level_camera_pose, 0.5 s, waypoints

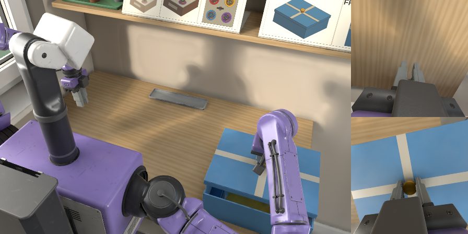R 277 695 633, 13 94 32, 93 0 -37, 31. L -351 729 964, 8 100 -3, -36 1 -93, 16. Base. Camera 841, 1 64 77, 100 -1 0
R569674408513594532593500463031 L412682491508600497464501407016 B500500500

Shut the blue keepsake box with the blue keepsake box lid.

R567676401513594532593500463021
